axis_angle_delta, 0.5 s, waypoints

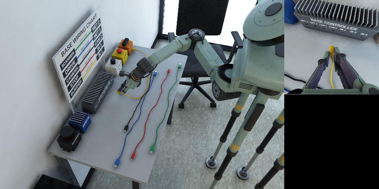R 771 51 58, 53 15 -84, 26 -96 0, 13. Base. Camera 350 918 1093, 22 -63 -74, -95 -32 0

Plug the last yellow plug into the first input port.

position: 1.4 -1.3 -0.3; rotation: -0.01 -0.05 -1.00 14.2; gripper: 0.0
base: 0.0 0.0 0.0
